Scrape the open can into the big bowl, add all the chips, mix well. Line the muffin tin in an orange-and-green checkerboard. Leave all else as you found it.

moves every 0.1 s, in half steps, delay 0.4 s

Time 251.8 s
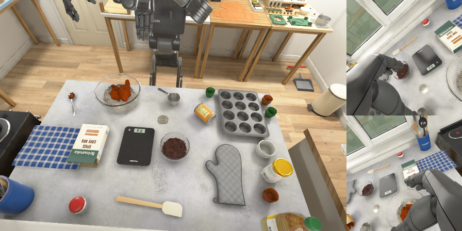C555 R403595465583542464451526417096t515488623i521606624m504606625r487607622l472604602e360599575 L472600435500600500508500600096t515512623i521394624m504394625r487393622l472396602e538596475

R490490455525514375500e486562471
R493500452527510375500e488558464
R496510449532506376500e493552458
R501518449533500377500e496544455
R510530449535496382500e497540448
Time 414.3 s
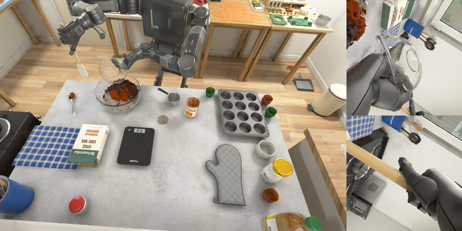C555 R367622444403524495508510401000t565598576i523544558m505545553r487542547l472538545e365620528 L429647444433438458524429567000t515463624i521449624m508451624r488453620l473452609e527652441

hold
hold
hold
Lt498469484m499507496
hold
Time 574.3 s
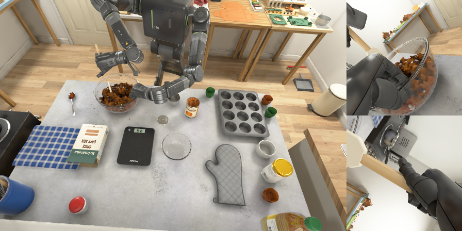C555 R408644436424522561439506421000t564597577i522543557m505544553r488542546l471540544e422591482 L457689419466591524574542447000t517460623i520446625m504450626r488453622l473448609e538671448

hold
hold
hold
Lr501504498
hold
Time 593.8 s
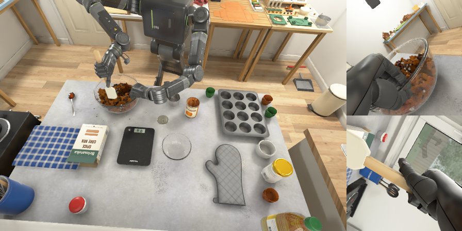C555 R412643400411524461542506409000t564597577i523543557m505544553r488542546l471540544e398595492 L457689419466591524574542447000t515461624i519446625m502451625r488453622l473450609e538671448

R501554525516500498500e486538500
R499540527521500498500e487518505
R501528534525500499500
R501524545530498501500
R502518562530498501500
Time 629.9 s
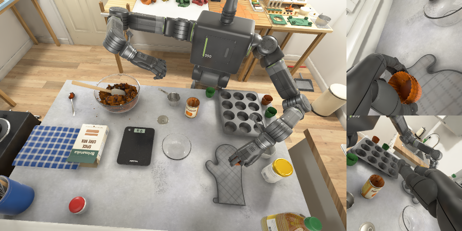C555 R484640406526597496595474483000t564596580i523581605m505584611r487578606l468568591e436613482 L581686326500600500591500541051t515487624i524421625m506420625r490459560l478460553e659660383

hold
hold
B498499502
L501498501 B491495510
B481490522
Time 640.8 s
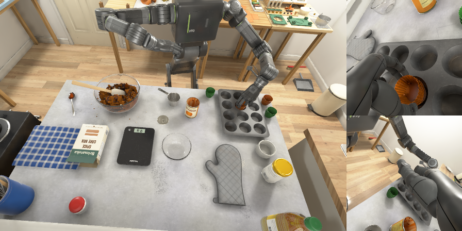C555 R501640439524597509590474534000t564596580i523581605m505584611r487578606l468568591e419613480 L615700419500600500576500565052t515487624i524420625m506419625r490460562l478461556e656666505

L496450507t501494500m500503499r500499499
L485444519
L460464548
L437490573
L423506587
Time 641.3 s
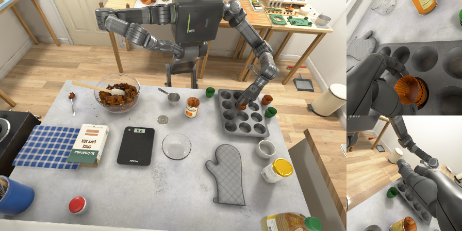C555 R501640439524597509590474534000t564596580i523581605m505584611r487578606l468568591e419613480 L615697419500600500576500565052t515487624i524421625m506419625r490459560l478459554e657664505

L426512581
L442526564
L463542542
L484552520
L496550507
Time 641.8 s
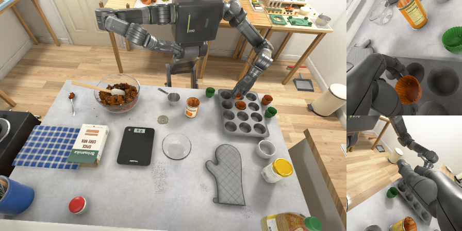C555 R500640439524597509590474534000t564596580i523581605m505584611r487578606l468568591e419613480 L602692433500600500576500565052t515488625i524421625m506420625r490459559l478459554e659667512

L501532501
hold
hold
hold
hold
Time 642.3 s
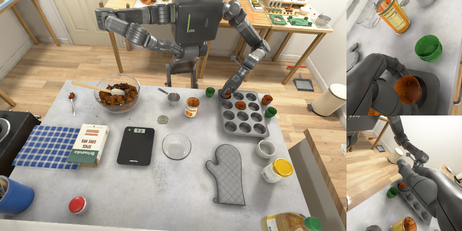C555 R500640439524597509590474534000t564596580i523581605m505584611r487578606l468568591e419613480 L595702440500600500576500565052t515488625i524421625m506420625r490459559l478459554e658671517

hold
hold
L503498500
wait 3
Lt499495500i500503500m500502500
Lt500498500i500501500m500501500
Lt500501500i500499500m500499500
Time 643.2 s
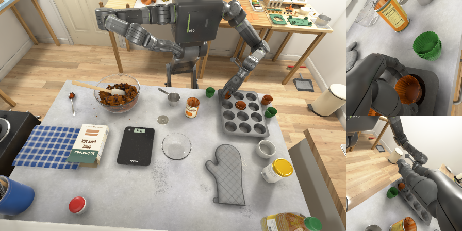C555 R500640439524597509590474534000t564596580i523581605m505584611r487578606l468568591e419613480 L596703440500600500576500565052t515488625i524421625m506420625r490459559l478459554e658671516

Lm500499500
Lt500502500i500498500m500498500
Lt500502500i500497500m500497500
Lt500504500i500495500m500495500
Lt500505500i500493500m500494500r500500502l500501502
Lr500500503l501502503
Lr500500504
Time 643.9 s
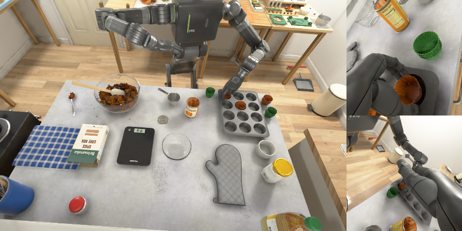C555 R500640439524597509590474534000t564596580i523581605m505584611r487578606l468568591e419613480 L596703440500600500576500565056t515490625i524419625m506418625r490459559l478459554e658671516

Ll501501502
Lr500500502l500500502
Lr500500502
L501480499
L505458494r500501501l500500501
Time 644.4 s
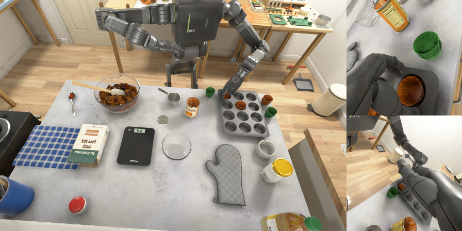C555 R500640439524597509590474534000t564596580i523581605m505584611r487578606l468568591e419613480 L596703440500600500576500565068t515495625i524412625m506412625r490459563l479461557e658671516

L526456472r500501501
L552476448
L569492430
L574498424
L567506432
L558514442
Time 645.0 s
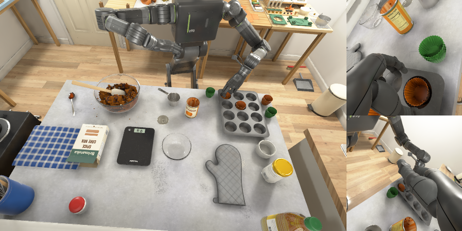C555 R500640439524597509590474534000t564596580i523581605m505584611r487578606l468568591e419613480 L599697437500600500576500565069t515495625i524412625m506411625r490460566l478461559e659668513

L536524465
L515532487
L503526500
hold
hold
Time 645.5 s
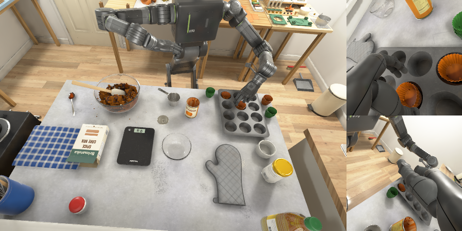C555 R501640439524597509590474534000t564596580i523581605m505584611r487578606l468568591e419613480 L614699420500600500576500565069t515495625i524412625m506411625r490460566l478461559e656666505

hold
Li500502500m500501500
Lt500495500i500505500m500507500
Lt500490500i500505500m500510500
Li500505500m500505500
L500498503t500497500i500505500m500504500
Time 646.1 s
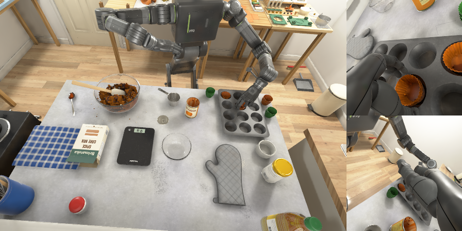C555 R500640439524597509590474534000t564596580i523581605m505584611r487578606l468568591e419613480 L615703419500600500576500565068t515495625i524412625m506412625r490460566l478461559e655667506

Lt500501500i500501500m500501500
Lt500497499i499501500m500504499r500500499l500499499
Lt500495499i499501500r500500497l501499497
Lt500494500i500502500
Lt500494500i500503500m500504500r500500497l501500498
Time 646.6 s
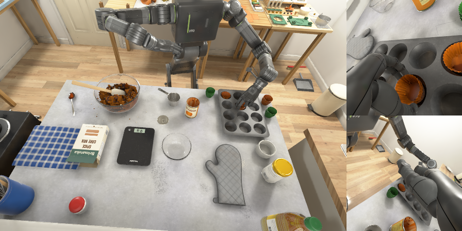C555 R501640439524597509590474534000t564596580i523581605m505584611r487578606l468568591e419613480 L615703419500600500576500565055t515489625i524419625m506419625r490460566l478461559e655667506

Lr500500497l500500498
Ll500500498
Lr500499498
L500488503l500499499
L500476503
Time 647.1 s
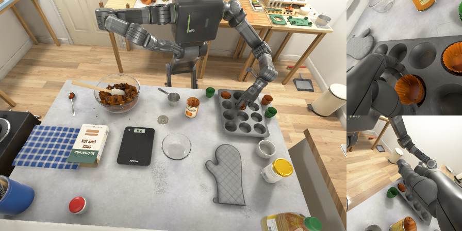C555 R501640439524597509590474534000t564596580i523581605m505584611r487578606l468568591e419613480 L615703419500600500576500565053t515488624i524420625m506420625r490460562l479460556e655667506

L504456504
L512444511r499499499l500500499
L535450530
L562474556
L584492574
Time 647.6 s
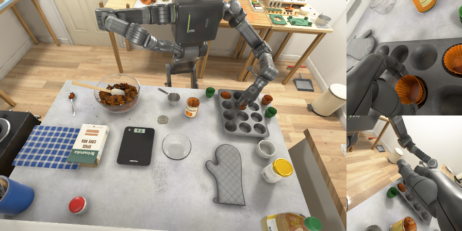C555 R501640439524597509590474534000t564596580i523581605m505584611r487578606l468568591e419613480 L615699419500600500576500565053t515488624i524420625m506420625r491459560l479459554e656666505

L590498579
L574510564
L551530545
L526546525e509500531
L510554510
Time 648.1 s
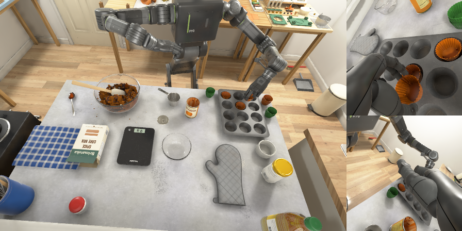C555 R501640439524597509590474534000t564596580i523581605m505584611r487578606l468568591e419613480 L630693431500600499576500565053t515488624i524420625m506420625r490458559l478460553e666661519

L503542503
hold
hold
L499498501
hold
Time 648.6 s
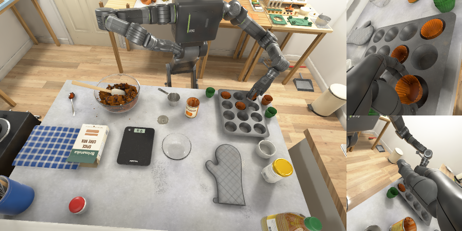C555 R501640439524597509590474534000t564596580i523581605m505584611r487578606l468568591e419613480 L637703437500600500576500565053t515488624i524420625m506420625r490458559l478460553e668661527

hold
hold
hold
L499498501
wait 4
Lt500498500i500501500m500502500
Lt500501500i500499500m500499500
Lt500501500
Lt500502500i500498500m500498500
Lt500502500i500497500m500498500
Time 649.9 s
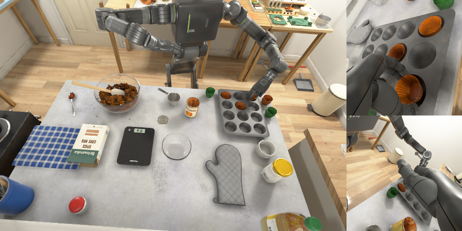C555 R501640439524597509590474534000t564596580i523581605m505584611r487578606l468568591e419613480 L637703437500600500576500565053t515488624i524420625m506420626r490458559l478460553e668662527

Lt500504500i500496500m500496500
Lt500505500i500494500m500493500r500501503l500501502
Lr500501505l501502503
Ll501502503
Lr500501503l501501502
